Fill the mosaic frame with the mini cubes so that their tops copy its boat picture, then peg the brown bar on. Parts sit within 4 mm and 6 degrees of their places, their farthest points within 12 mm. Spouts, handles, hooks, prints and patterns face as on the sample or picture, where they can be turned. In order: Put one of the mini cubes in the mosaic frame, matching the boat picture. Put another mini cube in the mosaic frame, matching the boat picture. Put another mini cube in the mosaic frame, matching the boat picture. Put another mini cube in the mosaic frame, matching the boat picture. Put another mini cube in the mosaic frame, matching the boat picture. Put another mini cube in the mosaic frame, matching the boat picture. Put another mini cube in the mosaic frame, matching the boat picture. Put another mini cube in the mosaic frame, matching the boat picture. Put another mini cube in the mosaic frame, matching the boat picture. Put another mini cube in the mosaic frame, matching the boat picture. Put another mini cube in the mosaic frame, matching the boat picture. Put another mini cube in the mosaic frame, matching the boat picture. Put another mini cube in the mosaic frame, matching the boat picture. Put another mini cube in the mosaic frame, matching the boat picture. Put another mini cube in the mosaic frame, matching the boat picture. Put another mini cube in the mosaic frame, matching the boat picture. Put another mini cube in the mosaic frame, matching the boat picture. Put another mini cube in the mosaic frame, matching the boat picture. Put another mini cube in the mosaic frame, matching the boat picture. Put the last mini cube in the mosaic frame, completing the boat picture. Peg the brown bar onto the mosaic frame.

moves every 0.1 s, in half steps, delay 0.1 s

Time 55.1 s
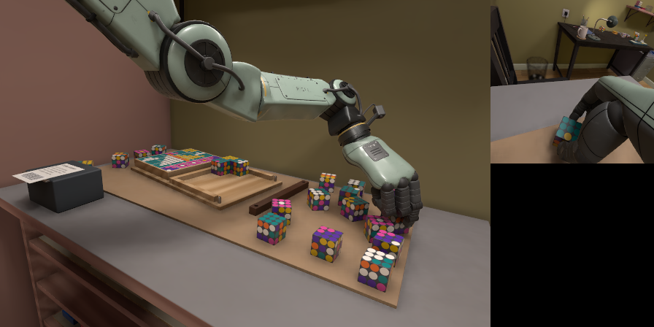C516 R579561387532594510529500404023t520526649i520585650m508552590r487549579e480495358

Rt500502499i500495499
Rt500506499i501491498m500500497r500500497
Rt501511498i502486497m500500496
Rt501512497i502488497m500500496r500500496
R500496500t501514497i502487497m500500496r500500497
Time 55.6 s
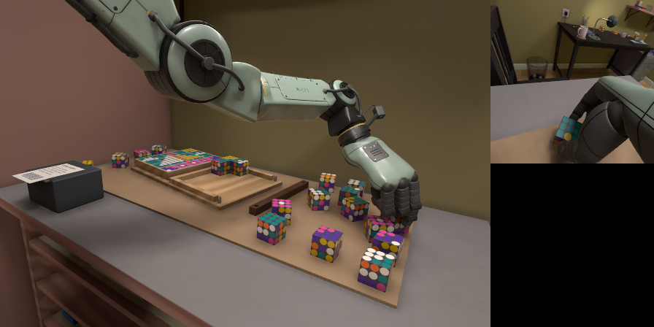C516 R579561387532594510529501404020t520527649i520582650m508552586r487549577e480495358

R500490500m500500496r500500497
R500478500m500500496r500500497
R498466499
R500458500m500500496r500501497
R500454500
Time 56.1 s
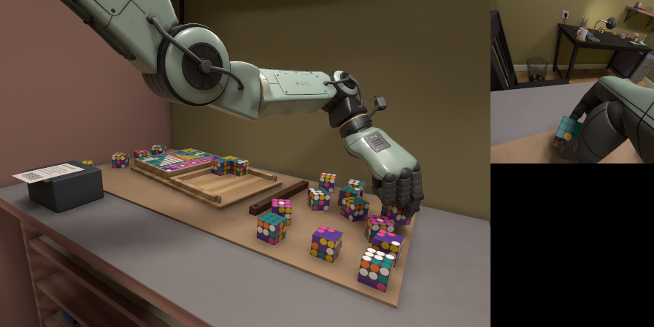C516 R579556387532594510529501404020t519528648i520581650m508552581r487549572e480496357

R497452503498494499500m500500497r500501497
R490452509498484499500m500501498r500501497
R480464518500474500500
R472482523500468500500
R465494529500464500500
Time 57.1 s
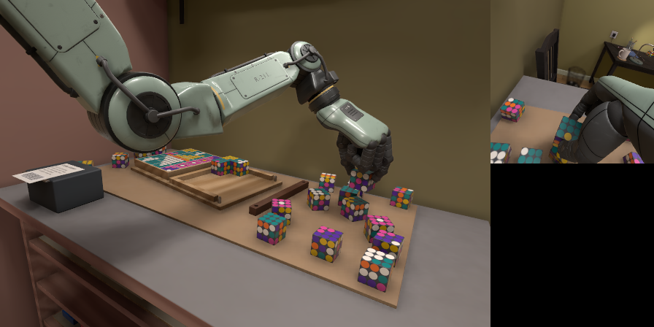C516 R564544401524594524571499430021t519528648i520581650m508554576r487551568e464511350

R454500540502464501500
R456500541502462501500
R456500541500462500500
R456500541500464500500
R456500541502464501500
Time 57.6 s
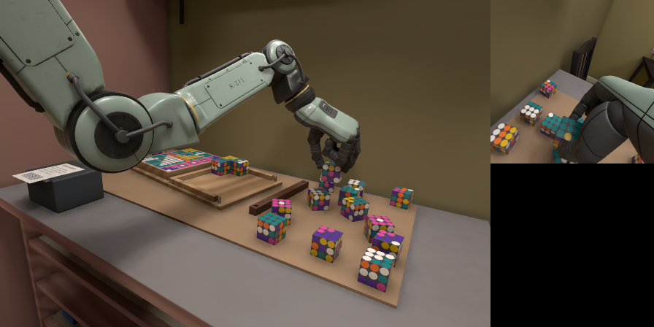C516 R551544412515594531591499459021t519528648i520581650m508554576r487551568e455517346

R456500541502464501500
R456500541500464500500
R455500543500464500500
R453500542502464501500
R453500542501464503500
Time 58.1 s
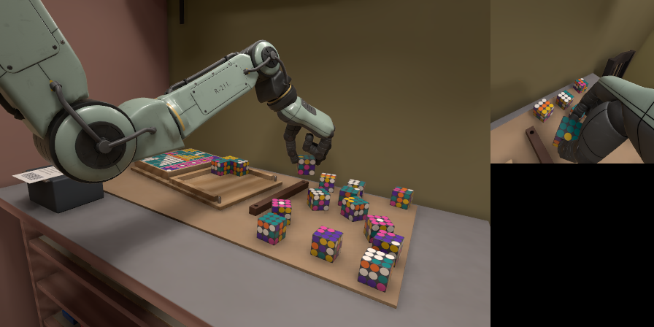C516 R538544424503594534600499492021t519528648i520581650m508554576r487551568e450520344

R456498541501462503500
R458498541502462501500
R458500541500464500500t502514497
R455500543500464500500
R455500543502464501500
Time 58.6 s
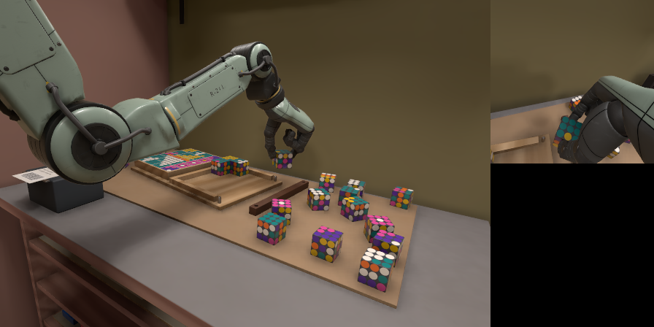C516 R525544436491594532596500527021t520528648i520582650m508554576r487551568e448520344

R455500543502464501500
R455498543502464501500
R455498543500464500500
R460500540500464500500
R467502534501462503500
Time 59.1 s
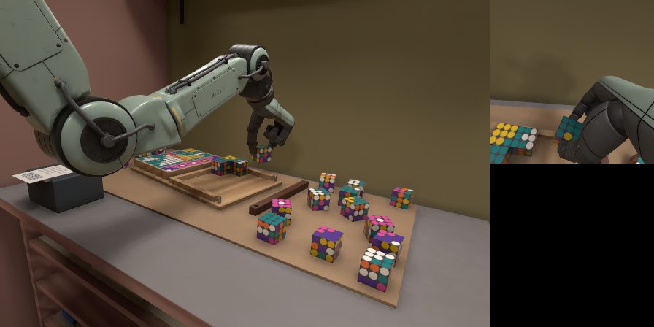C516 R512544447481594527581500558021t520528648i520582650m508554576r487551568e449519347

R476506523501468503500
R486512514502478501500
R493512508502486501500
hold
hold
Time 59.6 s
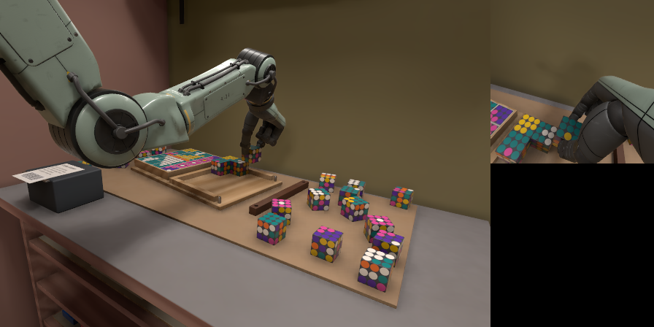C516 R507546452474594523566500575021t520528648i520582650m508554576r487551568e452517350

hold
R497512497
R495526496501500498500
R494534498
R498534499
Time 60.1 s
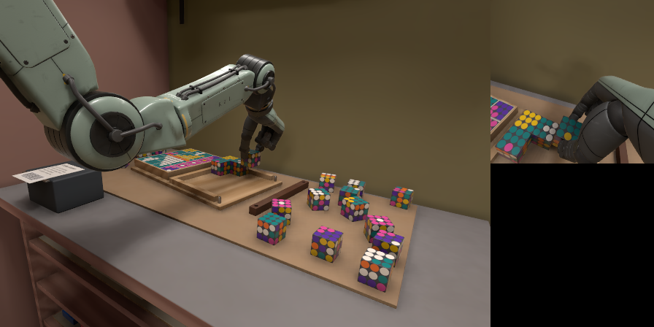C516 R507550452475594523566499575021t520528648i520582650m508554576r487552568e451517349

R499532502
R499526502t501510498i501490498
R499518504t500503500i500497500
R499512504t500499500i500501500
R501506503
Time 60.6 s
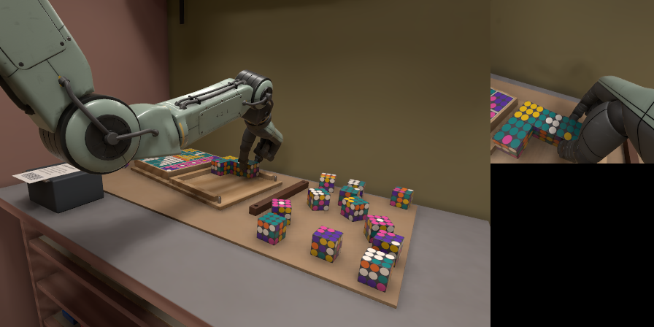C516 R506557452475594523566499575022t520527649i520583650m508554576r487551568e450518348

R500504500t500499500
R500502500i500501500
Rt500497500i500503500
Rt500495500i499506500m500499504r500499503
Rt500496500m500498508r500497507
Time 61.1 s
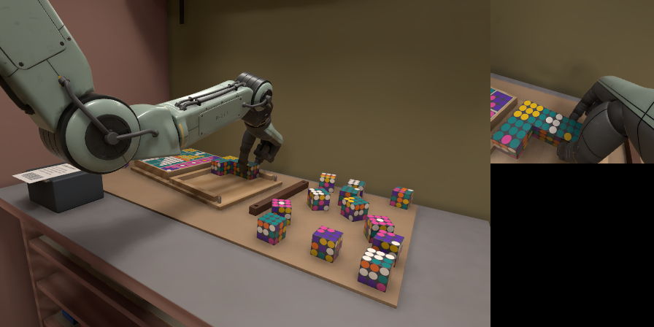C516 R507558453475594523566499575027t520524649i520586650m508554576r487551568e450518348

Rt500499500i500503500m500498509r500497508
Rm500499508r500499507
R500498500m500500506r500500505
R500490500
R500482500
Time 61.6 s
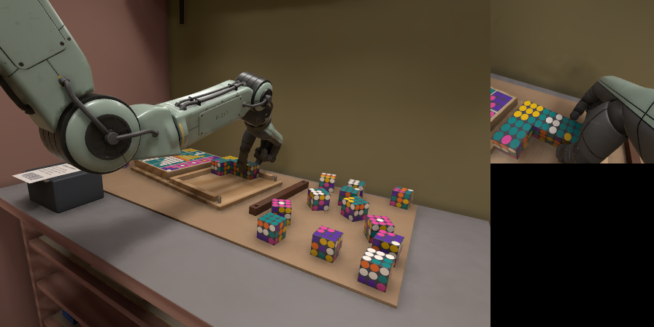C516 R507558453475594523566499575030t520522649i520590650m508552588r487548579e450518348

R500470500r500500501
R503462499500502500500
R513464494501512503500
R526472489501522503500
R542486482503528503500
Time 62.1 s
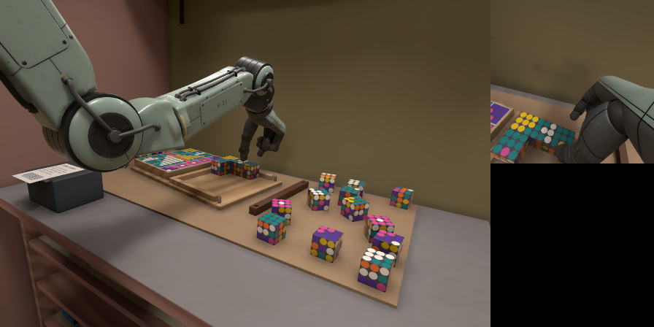C516 R509549452476594525571499571030t520522649i520590650m508552589r487548580e451518349

R557496475505534504500
R572500470505536504500
R579500469506536502500
R582500468506536502500
R582502468504536501500
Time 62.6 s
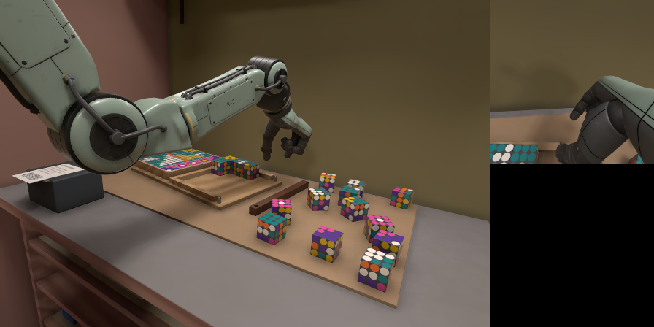C516 R527548445482591537590500545030t520522649i520590650m508552589r487548580e453518347

R583500468504536501500
R582500468506536500500
R582500468506536500500
R582500468504536500500
R582500468504538500500
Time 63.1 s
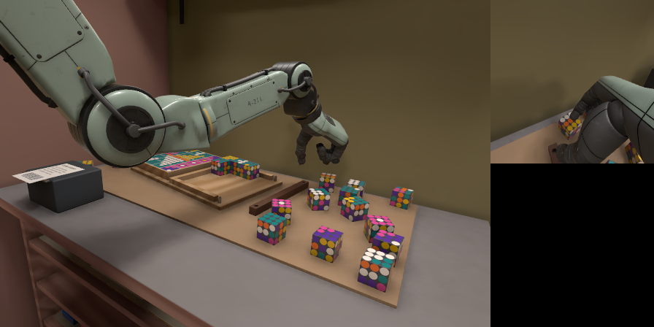C516 R550548436494589546599500512030t520522649i520590650m508552589r487548580e459515347

R579502469505538498500
R581500470505536498500
R581500470505536498500
R581500470505536498500
R581500470505536498500
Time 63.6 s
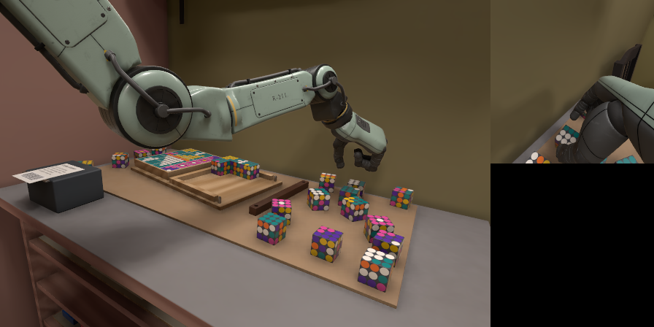C516 R574548428511586550597500477030t520522649i520590650m508552589r487548580e468509349

R580502471505538498500
R576504472503538497500
R561514477504534495500
R545524483504530495500
R532526489503526497500
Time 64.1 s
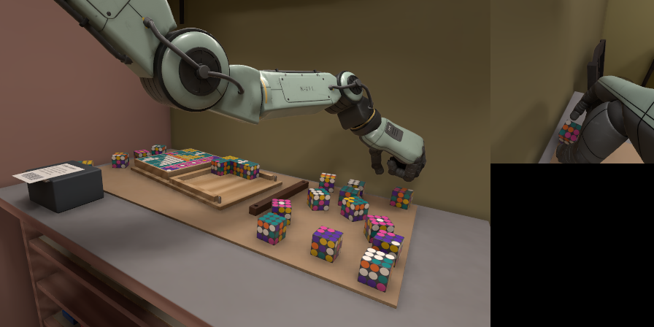C516 R594551420529583548585501447030t520522649i520590650m508552589r487548580e480498355

R522520494501522498500
R512516496501514498500
hold
R498502499500502500500
R498498499
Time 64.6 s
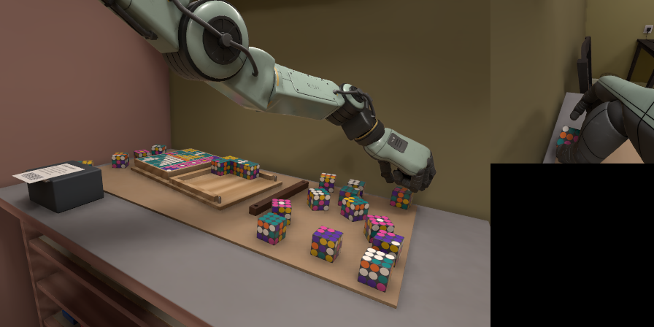C516 R599555418537582545577500436030t520522649i520590650m508552589r487548580e486488360

hold
R500500500
hold
R500498500
Re496514499
Re493532495
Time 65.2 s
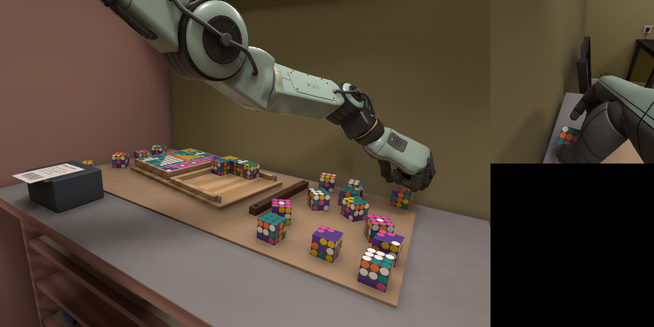C516 R599554418537582544577500436030t520522649i520590650m508552589r487548580e486488361

Re493542495
Re493544495
Re495546496
Re494546498
Re496544499
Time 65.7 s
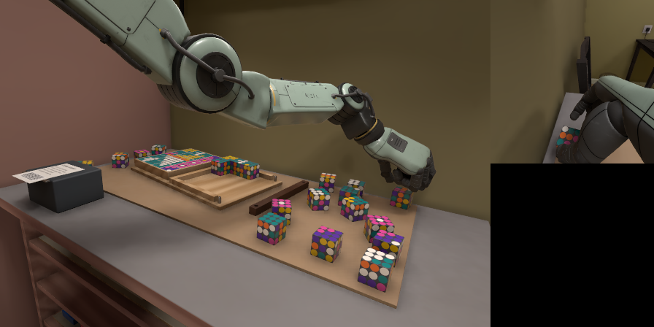C516 R599554418537582544577500436030t520522649i520590650m508552589r487548580e484498359

Re498538499
R500500500e498530499
Re500522500
R500502500
R500500500
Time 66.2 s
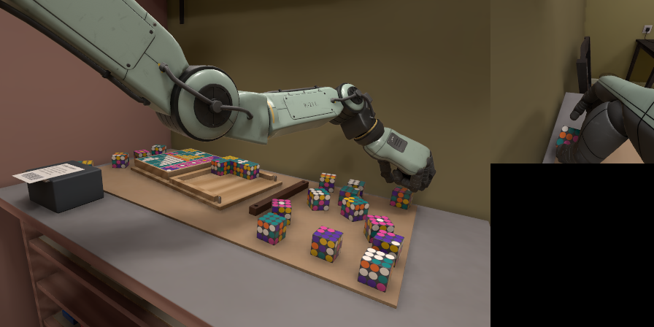C516 R599555418537582544577500436030t520522649i520590650m508552589r487548580e483508359

hold
hold
hold
R500508500
R500516500
R500522500
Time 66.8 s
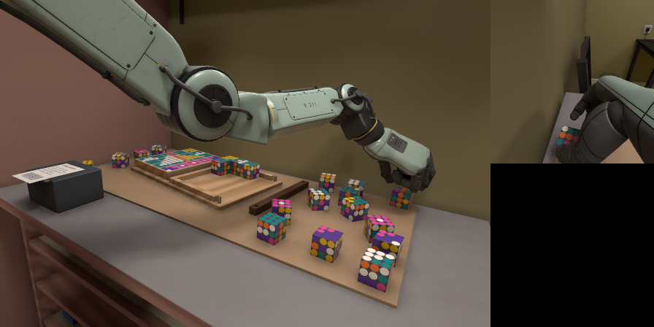C516 R599555418537582544577500436030t520522649i520590650m508552589r487548580e483508359

R500526500t500502500i500498500
R500524500t500505500i500494500
R500516500t500505500
R498508499t500504500i500494500
R498504499t500504500
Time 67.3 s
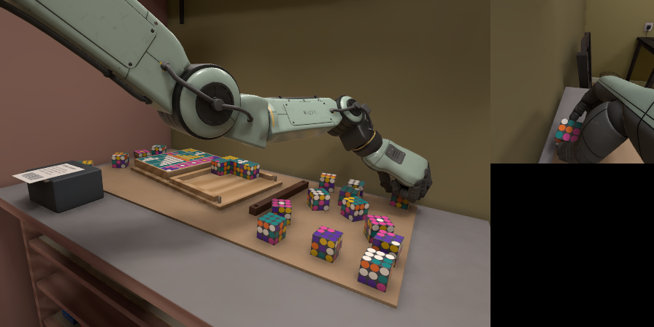C516 R599561418537582544577500436024t520526649i520585650m508552589r487548580e484507359

Rt499500500
Rt500504499i501494499m500500499r500500499
Rt500509498i501489497m500500496r500500496
Rt501513498i502487497
R500500500m500500496r500500496
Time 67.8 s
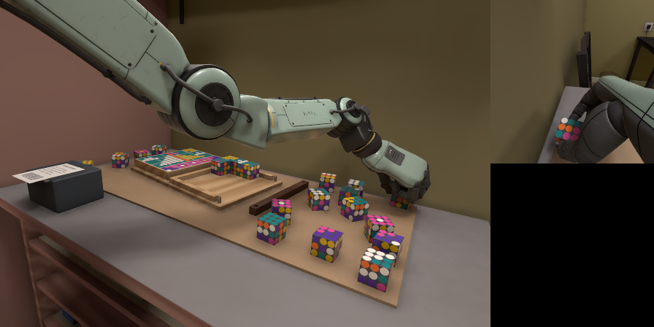C516 R599562418537582544577500436020t520528649i520582650m508552586r487549577e483508359

R499494502t501513497i502488497m500500496r500500497
R499484502m500500496r500500497
R500470500i501487497m500500496r500501497
R500460500
R500454500m500500496r500501497
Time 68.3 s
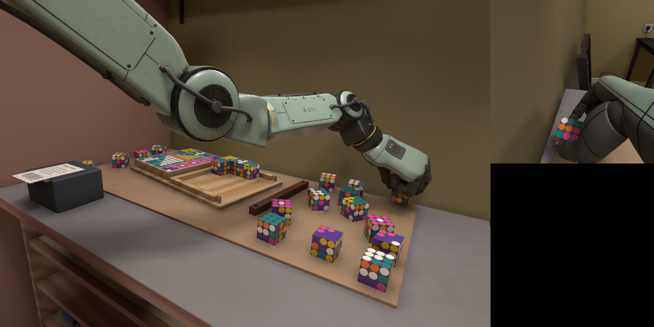C516 R599557418537582544577500436020t520528648i520582650m508552580r487549572e483508359

R500452500500498500500
R495452496500490500500m500501498r500501497
R487456489500478500500
R477472482500468500500
R470488477500464500500m500501499r500501499
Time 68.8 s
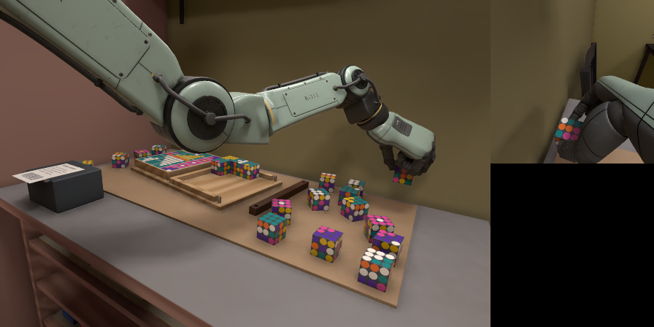C516 R597545417532582548583500445020t520528648i520582650m508553577r487551568e482512356

R465498473500462500500
R459500473500460500500
R455500472500462500500
R455500472502462501500
R457500472502460501500
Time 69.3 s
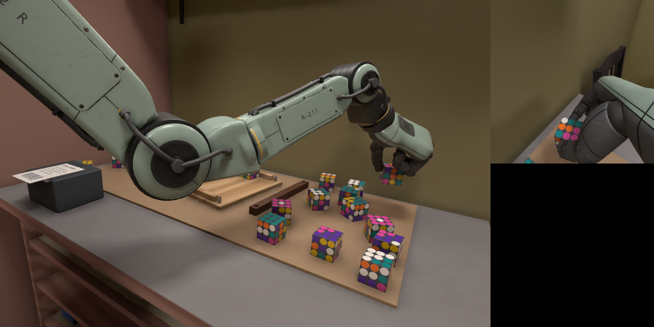C516 R585544410513582555597500478021t520528648i520582650m508554576r487552567e475523343

R457500472500462500500
R457502472500462500500
R457502472501462503500
R457500472501462503500
R457502472501460503500
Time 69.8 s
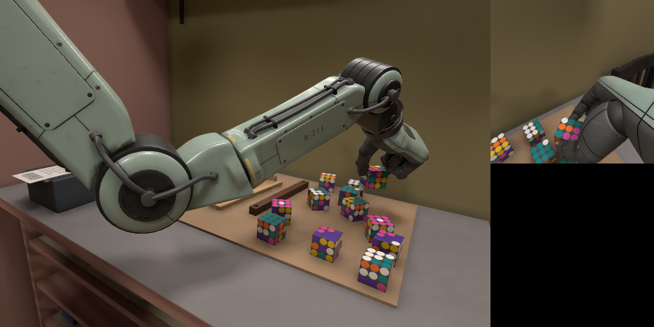C516 R572544403493582557599499514021t520528648i520582650m508554576r487552567e472529333

R457502472501460503500
R458500475499462502500
R458500475499462502500
R456500474499460502500
R456502474499460502500
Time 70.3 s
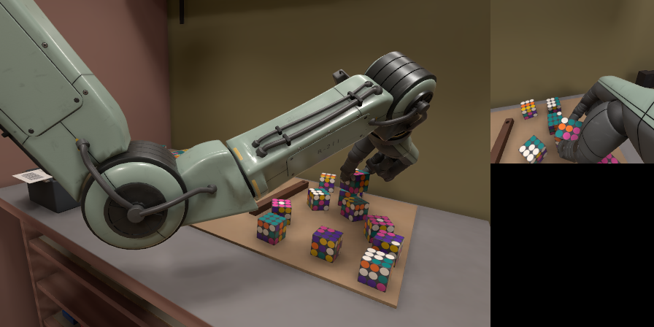C516 R559544395473582550588499548021t520528648i520582650m508554576r487552567e472530327

R458502475501462503500
R456500474501462503500
R458502477499462502500
R465514480499462502500
R472526485499462504500
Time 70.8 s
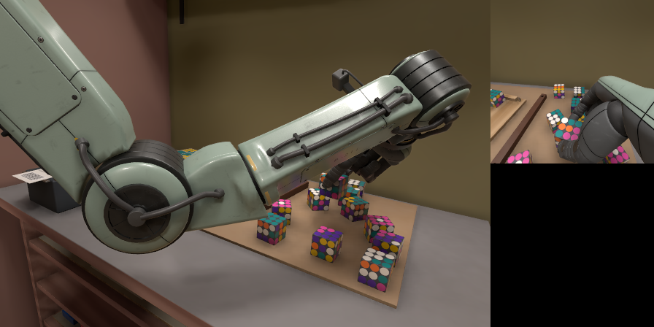C516 R547544388458582537565499576021t520528648i520582650m508554576r487552567e475529323

R480526490499470504500
R489518496499480502500
R494510498500490500500
hold
hold
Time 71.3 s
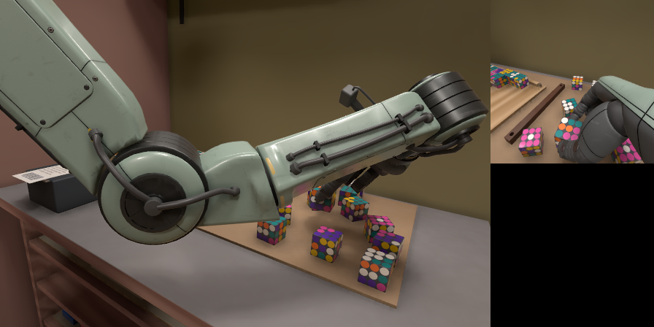C516 R542550386450582528548500588021t520528648i520582650m508554576r487552567e479526324

hold
R500502500
R500502500
Re500492500
R500500500e498482499
Re496476500
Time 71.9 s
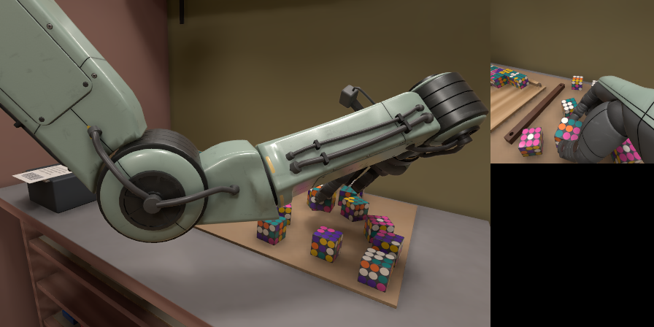C516 R542550386450582528548500588021t520528648i520582650m508554576r487552567e479526324

Re494472500
Re494468500
Re496466500
Re496468500
R500500500e496472499
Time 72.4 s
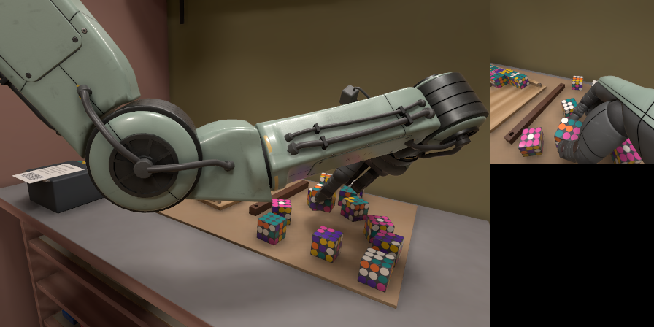C516 R542550386450582528548500588021t520528648i520582650m508554576r487552567e477518323

Re498476499
R500498500
Re500492500
hold
hold
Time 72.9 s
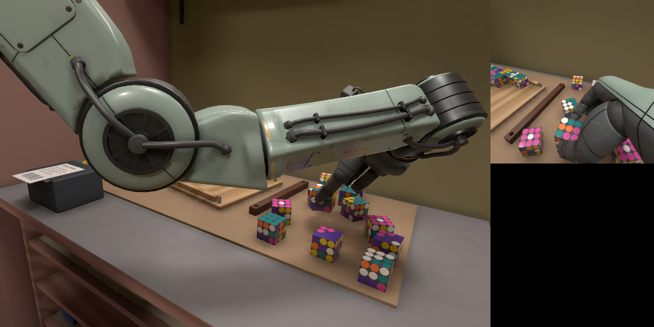C516 R542550386450582528548500588021t520528648i520582650m508554576r487552567e476512323

hold
hold
R500514500
R498532499
R498540499
R500538500
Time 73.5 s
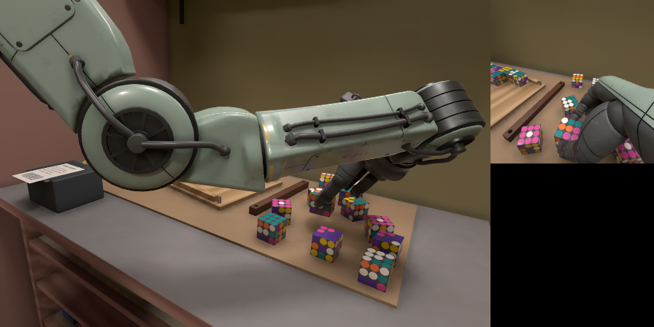C516 R542553386450582528548500588021t520528648i520582650m508554576r487552567e476512323

R500530500
R500522500t500510498i501490498
R500514500t500503500i500497500
R500508500t500499500i500501500
hold
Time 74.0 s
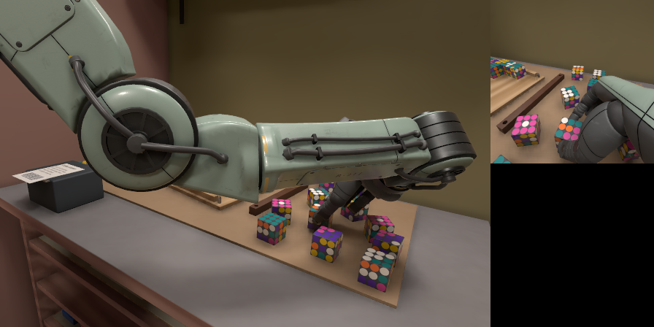C516 R542561386450582528548500588022t520528648i520583650m508554576r487552567e476512323

Rt500499500
R500500500i500501500
Rt501497500i500503500
Rt500495500i499506500m500499504r500499503
R500500500t500496500i500505500m500499507r500499506
Rt500499500m500500507r500499506
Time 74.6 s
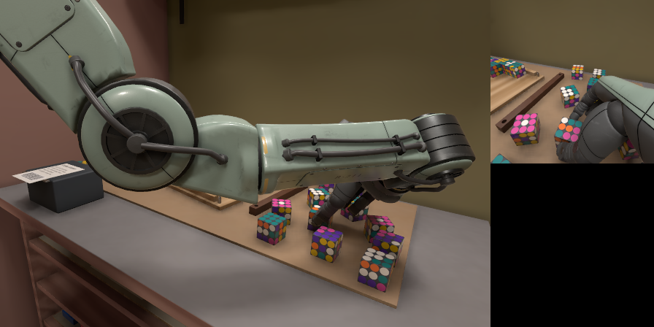C516 R542562386450582528548500588028t520524649i520587650m508554577r487551568e476512323

Rm500500507r500499507
R500498500m500499506r500499506
R500492500m500499505r500499505
R500482500
R498472499r500499501
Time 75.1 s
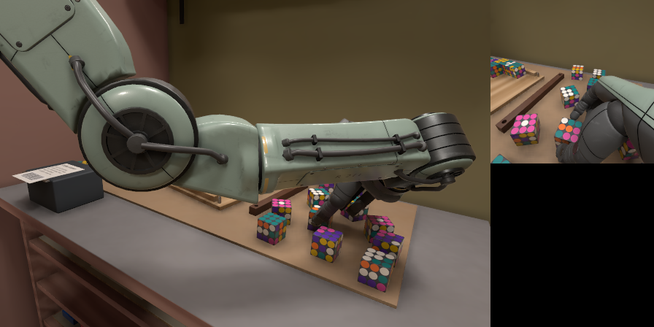C516 R542561386450582528548500588030t520522649i520590650m508552588r487549579e476512323

R498464499498502499500
R498458499497510497500
R497456501496518494500
R496466500495526491500
R496478500493532491500
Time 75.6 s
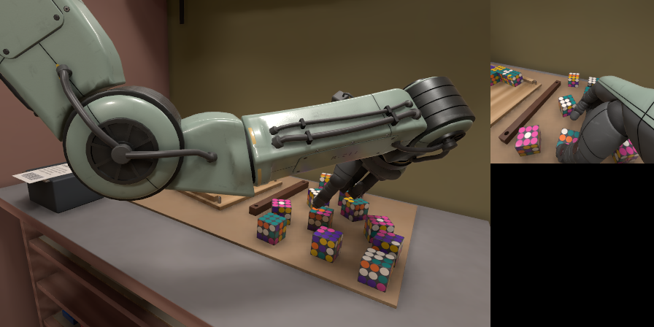C516 R542551385454584529554500584030t520522649i520590650m508552589r487548580e472515323

R494490500493534491500
R496496499492534493500
R496500499490534492500
R496500500490532492500
R495500502490532494500
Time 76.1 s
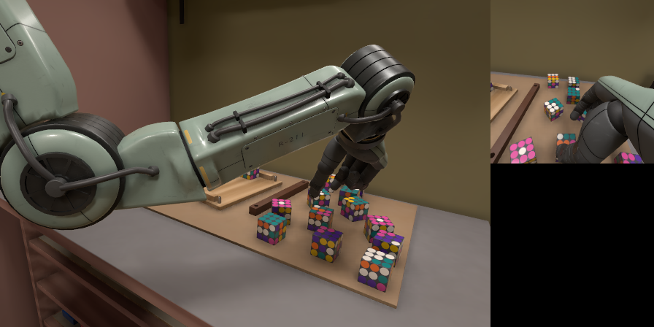C516 R542548385472590534578500562030t520522649i520590650m508552589r487548580e457523322

R495500502488532493500
R496500500488534493500
R496500500487534495500
R497498501487532495500
R497498503487532495500
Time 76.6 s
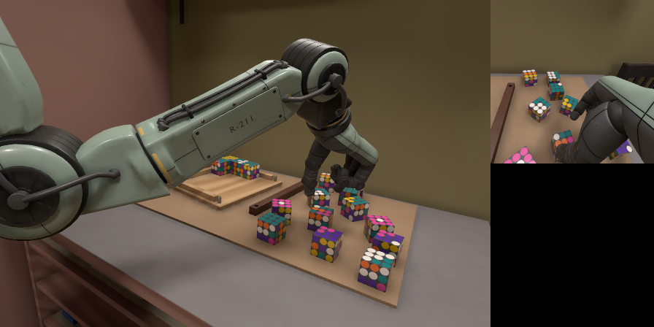C516 R542548385488595530594500535030t520522649i520590650m508552589r487548580e447526323

R497500503488534497500
R497500503487534499500
R499500504486532499500
R499500504486532499500
R499500502487532501500
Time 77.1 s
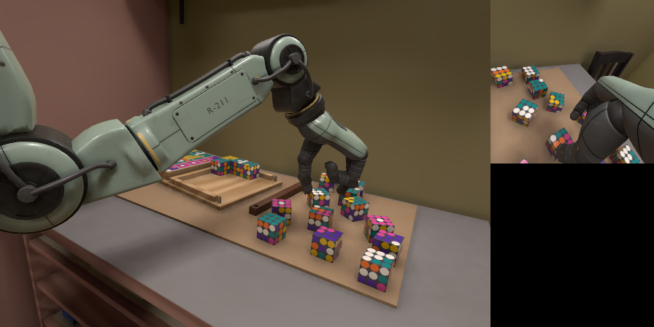C516 R541548386499598521600500503030t520522649i520590650m508552589r487548580e444526327

R499500502487532501500
R499500504486534503500
R500502504486534503500
R500516504488532504500
R501528503487532506500
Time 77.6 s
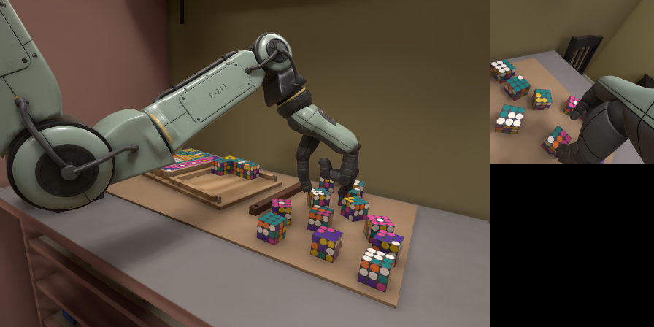C516 R541548386502600508596500471030t520522649i520590650m508552589r487548580e448524335

R500528500490526505500
R499520502492516503500
R500510500497508501500
R500502500
hold
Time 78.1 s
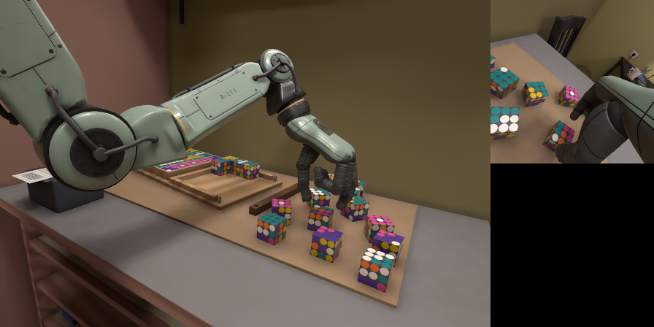C516 R542554386500600500588500452030t520522649i520590650m508552589r487548580e451521341

hold
R500508500
R500516500
R498524499
R498526499t500502500i500498500
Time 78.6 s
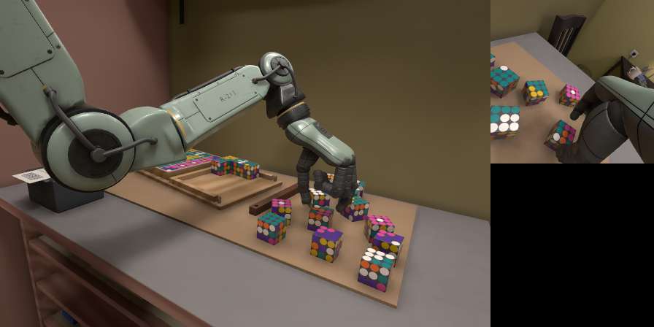C516 R542556386500600500588500452030t520522649i520590650m508552589r487548580e451521340

R500522500t500505500i500495500
R500516500i500495500
R500508500t499504500i500495500
Rt499504500i500495500
R500500500
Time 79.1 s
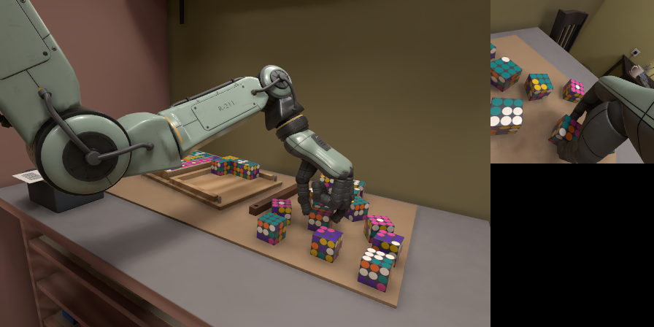C516 R541561386500600500588500452022t520527649i520585650m508552589r487548580e450522339

Rt501503499i501495499r500500499
Rt501508498i501491498m500500497r500500497
Rt502512498i502487497m500500496r500500496
Rt501512498m500500496r500500496
R500492500t501513497i502487497m500500496r500500497
R500484500m500500496r500500497
